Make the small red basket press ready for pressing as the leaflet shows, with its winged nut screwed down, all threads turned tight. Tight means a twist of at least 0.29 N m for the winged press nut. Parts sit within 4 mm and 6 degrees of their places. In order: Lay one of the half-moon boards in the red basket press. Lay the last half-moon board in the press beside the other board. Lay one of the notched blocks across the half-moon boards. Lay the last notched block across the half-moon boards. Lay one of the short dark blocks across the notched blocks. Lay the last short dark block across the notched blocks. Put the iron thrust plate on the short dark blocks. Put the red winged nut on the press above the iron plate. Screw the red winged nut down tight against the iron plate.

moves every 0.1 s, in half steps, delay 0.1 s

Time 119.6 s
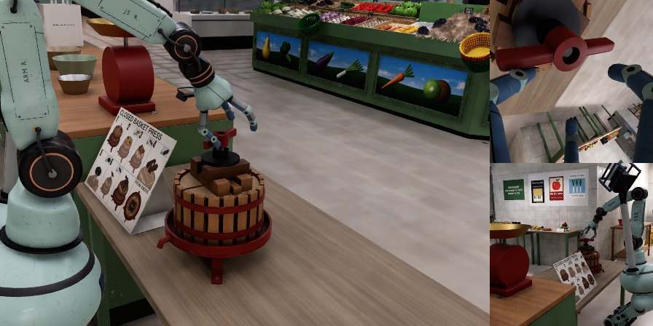C521 R496589525546584530570445546096t500445647i548528646m451529647e398501471

R456500583
R493500596
R533502591
R567502571
R590500535
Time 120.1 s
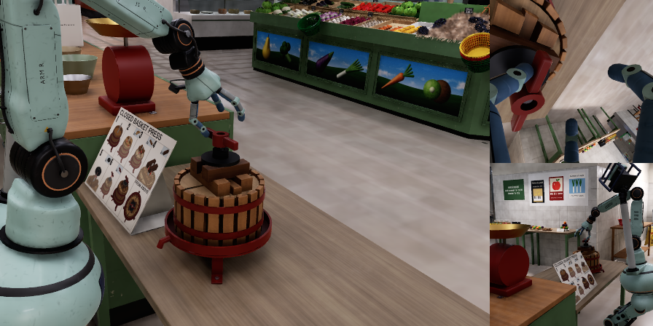C521 R493589547545584529570446547097t500442647i548528646m451529647e407501469

R595500493
R582500452
R552500422t500502499
R513502407t500502499
R475502406t500501499
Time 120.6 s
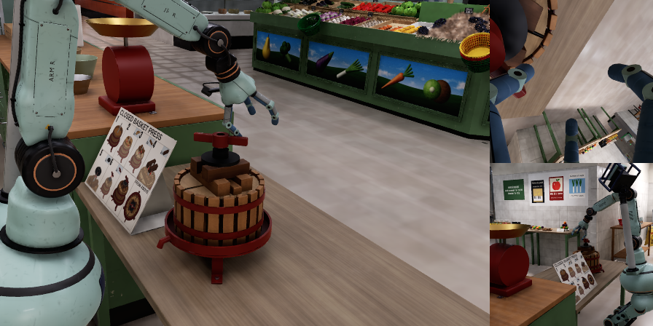C521 R513589538545584530570446546096t500444646i548528646m451529647e416501479

R435502429
R413502463t500499500
R406504503t500498501
R417504540
R444502572t500498501
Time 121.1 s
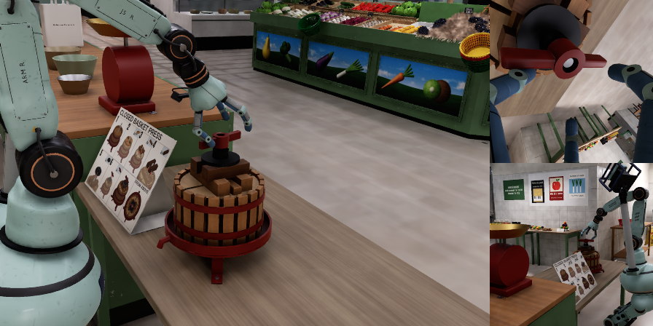C521 R493589527546584530570445546096t500445646i548528646m451529647e397501469

R479500593
R523502594t500499500
R558502577
R585500545
R594500505
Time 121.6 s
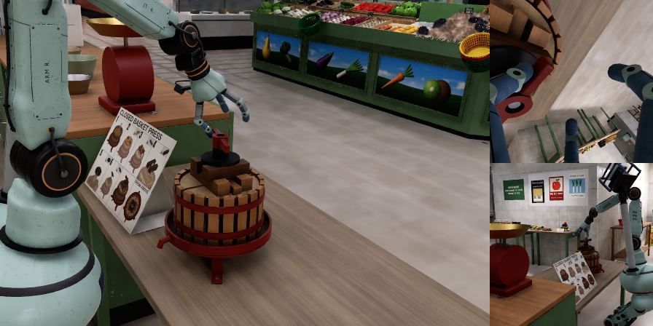C521 R496590549545584529570446547098t500442647i548528646m451529647e410501472

R587500463t500502500
R566500429t500503500
R527500408
R485502407
R444502422
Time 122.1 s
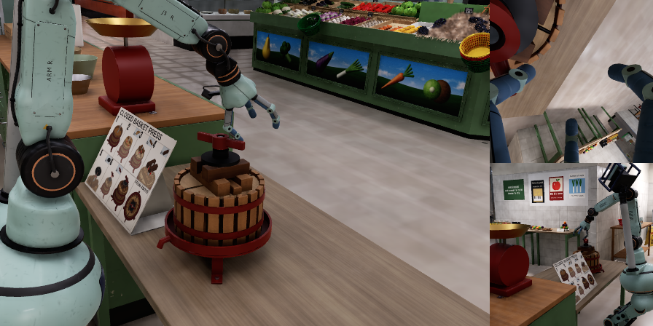C521 R512590534545584530570446546095t500445647i548528646m451529647e414501479

R418502450
R404504491t500498500
R412504529
R435502565t500497500
R469502588
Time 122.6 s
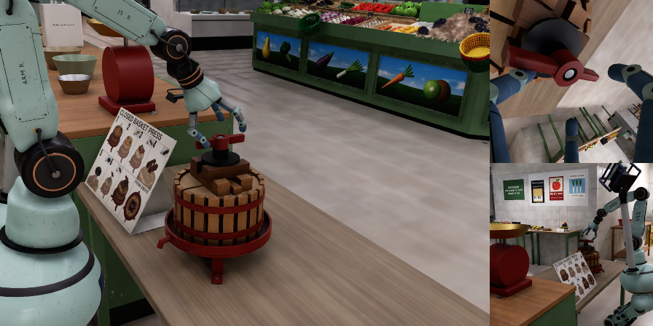C521 R489590532546584530569445547096t500445647i548528646m451529647e397501465

R513502595
R548500586
R578500556
R593500517
R590500473t500502500
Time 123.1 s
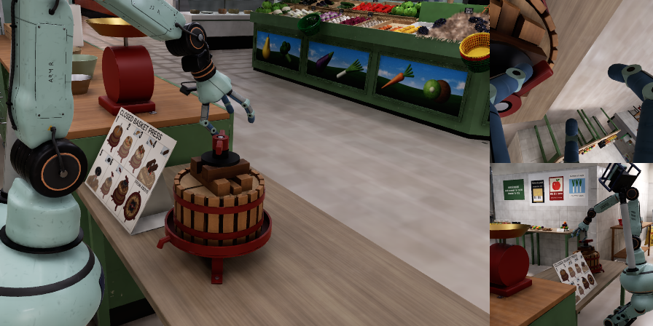C521 R500591550545584529570446547098t500442647i548528646m451529647e413501475

R573500443
R543500433t500503500
R519500437
R503502458
R498502480
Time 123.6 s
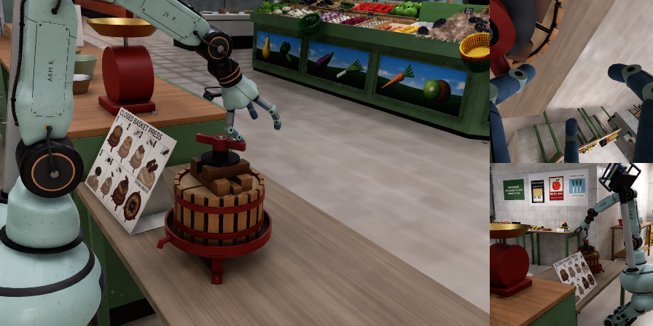C521 R514591536545584530570446546096t500445647i548528646m451529647e416501480

hold
Rt500499500
hold
hold
R497500492t500498500
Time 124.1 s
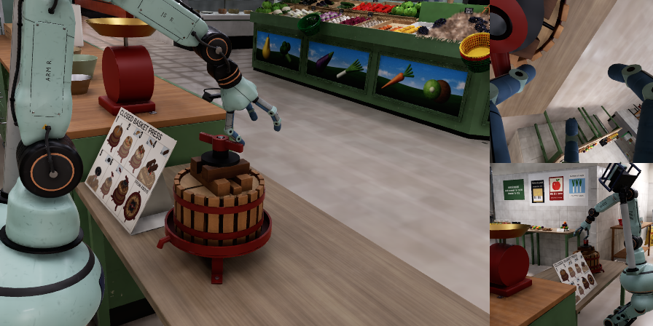C521 R514591534546584530570446546096t500445647i548528646m451529647e415501479

R491500483500500498500
R486500475
R478500468
R468502468t500498500
R458502469
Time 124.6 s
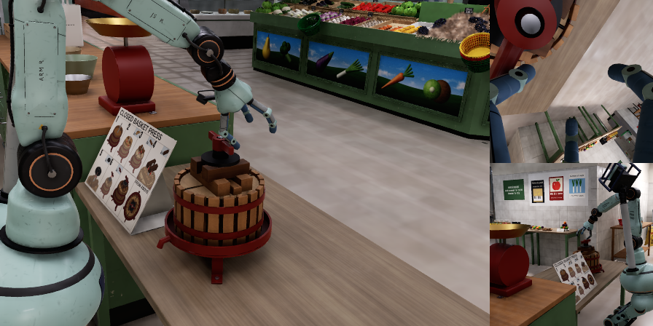C521 R510591528546583530570445546096t500445647i548528646m451529647e410501477

R448502478
R443500490t500498500
R442500504
R447502516
R454502527t500498499
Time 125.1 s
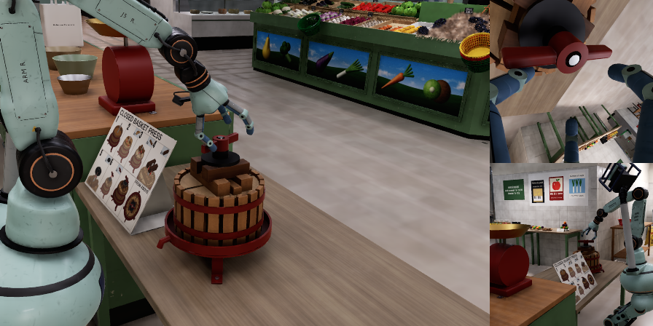C521 R495591525547583530569445546097t500444647i548528646m451529647e397501470

R463502535
R473500538
R481500539
R491500535500502500500
R498500530t500501501
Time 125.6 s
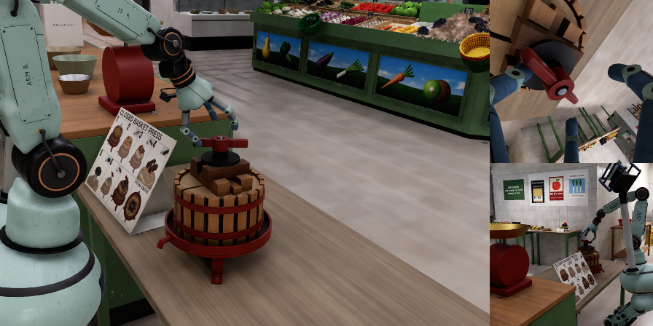C521 R487591535547583530569445546098t500442646i548528646m451529647e398502464

R500500524
R500500520t500503501
R501500514
R501500510t500504500
R501500508
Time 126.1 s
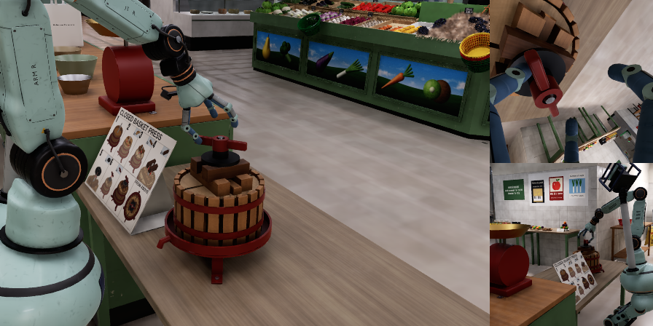C521 R487591539547584529569445547098t500441647i548528646m451529647e402501465

Rt500505500
R502500506
Rt500506500
hold
Rt500506500
R502500504t500507500
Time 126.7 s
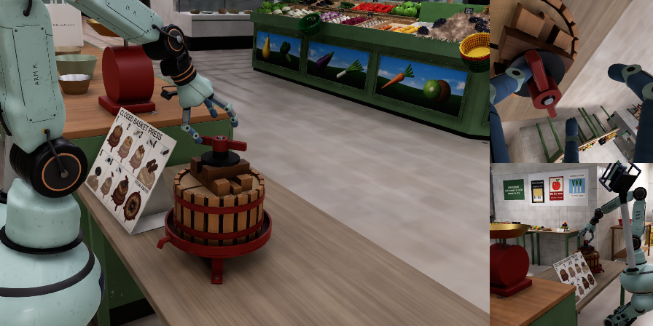C521 R487591540546584529569445547098t500442646i548528646m451529647e403501465

R500500500
R498500494
R497498488t500507501
R495494484t500499501i506503500m495503500
R489484483t500481502i516509500m485509500
R481468483500500502500t500473501i521512500m478512500
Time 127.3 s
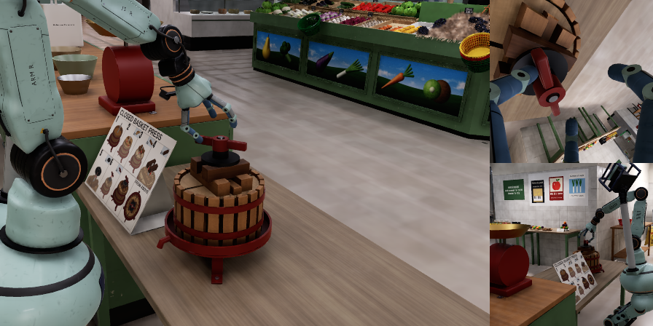C521 R486590537547583529569445546098t500446647i551529647m449530647e399502462

R468446477i517510500
R456426473t500489498
R452418468t500493498
R452416468
R456424471t500498499
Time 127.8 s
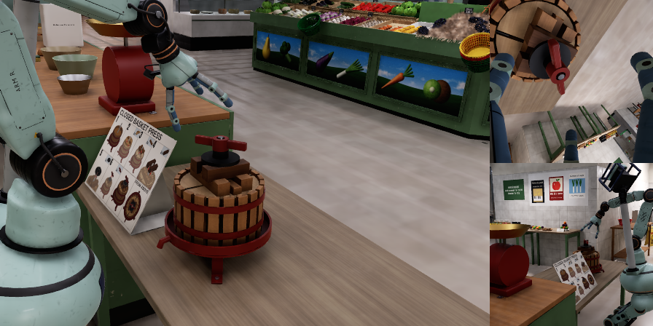C521 R477575531546584530570445546142t500420647i571541647m429541647e389505450

R464438475t500501500
R477458484
R488478493
R496492498
R500498500
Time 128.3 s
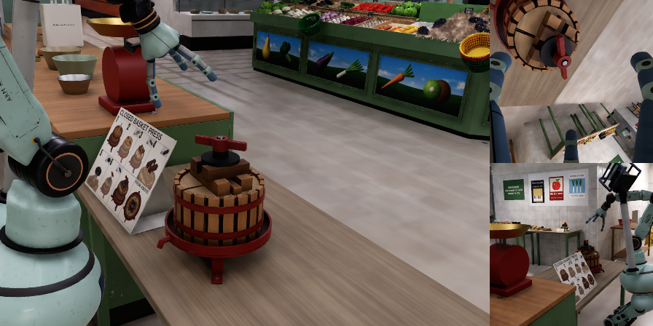C521 R469560525546584529570445546142t500418647i571541647m429541647e384510439

hold
hold
hold
hold
hold
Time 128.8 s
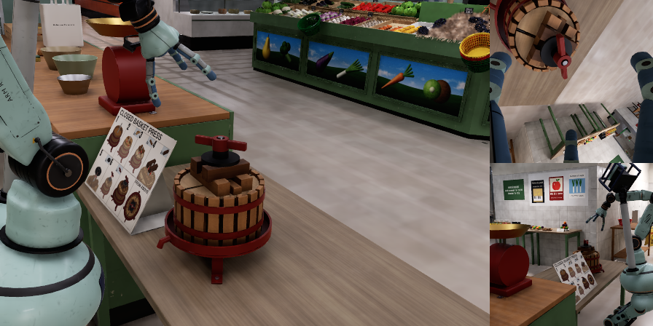C521 R469560525546584529570445546142t500418647i571541647m429541647e384510439

hold
hold
hold
hold
hold
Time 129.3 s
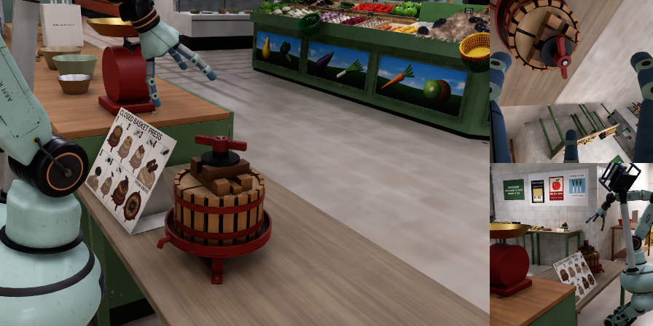C521 R469560525546584529570445546142t500418647i571541647m429541647e384510439

done
